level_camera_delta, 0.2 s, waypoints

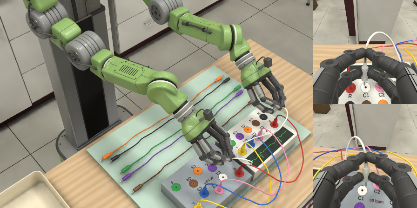R 177 900 611, 67 50 -55, -64 1 -77, 0, tips 18 -4 148, 18 7 148, -18 12 147, -18 -10 147. L 350 901 792, 54 50 -68, -78 -1 -62, 0, tips 18 7 148, 18 -5 148, -18 -11 147, -18 11 146. Base. Camera 1082, -1 75 67, 100 1 0

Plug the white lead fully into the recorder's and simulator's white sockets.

R506530508480498478501t500509496i500486494m500489496r500511496 L495527498477501481500t500490496i500513494m500510496r500490496 B500500500
